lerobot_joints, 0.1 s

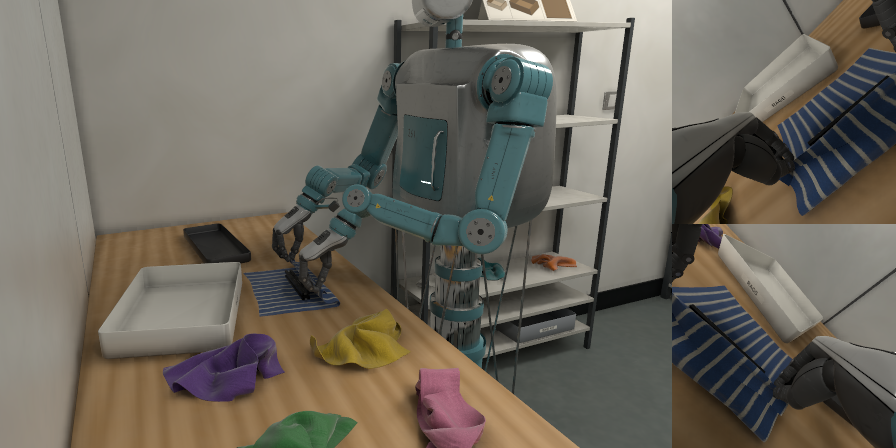R joints 9 27 -34 112 2 -71 42, 421 -178 49, 0 0 -100, 100 0 0, 0, tips 13 42 123, 17 53 125, 3 53 124. L joints 16 7 -46 101 -13 -78 48, 424 40 49, 0 0 -100, -100 0 0, 0, tips 14 -45 122, 19 -56 125, 4 -53 124. Torso joints 377. Base. Camera 800 1097 532, -36 -89 -29, -92 38 -2
{"right_j1.pos": 9.4, "right_j2.pos": 27.2, "right_j3.pos": -34.2, "right_j4.pos": 112.2, "right_j5.pos": 1.7, "right_j6.pos": -71.1, "right_j7.pos": 41.9, "right_grip.pos": 0, "right_thumb_x.pos": 12.8, "right_thumb_y.pos": 41.6, "right_thumb_z.pos": 123.4, "right_index_x.pos": 17.4, "right_index_y.pos": 52.8, "right_index_z.pos": 125.1, "right_middle_x.pos": 3.4, "right_middle_y.pos": 52.6, "right_middle_z.pos": 124.2, "left_j1.pos": 16.4, "left_j2.pos": 7.2, "left_j3.pos": -46.1, "left_j4.pos": 100.8, "left_j5.pos": -13.3, "left_j6.pos": -78.4, "left_j7.pos": 47.6, "left_grip.pos": 0, "left_thumb_x.pos": 14.0, "left_thumb_y.pos": -44.6, "left_thumb_z.pos": 122.2, "left_index_x.pos": 19.0, "left_index_y.pos": -55.7, "left_index_z.pos": 125.1, "left_middle_x.pos": 3.8, "left_middle_y.pos": -52.5, "left_middle_z.pos": 123.6, "t1.pos": 376.6, "forward.pos": 0.0, "left.pos": 0.0, "turn_left.pos": 0.0}

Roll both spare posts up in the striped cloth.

{"right_j1.pos": 9.8, "right_j2.pos": 27.0, "right_j3.pos": -34.2, "right_j4.pos": 111.7, "right_j5.pos": 1.9, "right_j6.pos": -71.1, "right_j7.pos": 41.7, "right_grip.pos": 0, "right_thumb_x.pos": 17.8, "right_thumb_y.pos": 64.5, "right_thumb_z.pos": 112.9, "right_index_x.pos": 19.9, "right_index_y.pos": 36.4, "right_index_z.pos": 117.0, "right_middle_x.pos": 4.7, "right_middle_y.pos": 46.5, "right_middle_z.pos": 121.2, "left_j1.pos": 16.7, "left_j2.pos": 7.1, "left_j3.pos": -46.0, "left_j4.pos": 100.3, "left_j5.pos": -13.1, "left_j6.pos": -78.2, "left_j7.pos": 47.5, "left_grip.pos": 0, "left_thumb_x.pos": 17.9, "left_thumb_y.pos": -63.8, "left_thumb_z.pos": 113.1, "left_index_x.pos": 19.5, "left_index_y.pos": -39.0, "left_index_z.pos": 118.0, "left_middle_x.pos": 4.7, "left_middle_y.pos": -48.6, "left_middle_z.pos": 121.3, "t1.pos": 376.6, "forward.pos": -0.1, "left.pos": 0.1, "turn_left.pos": 0.0}
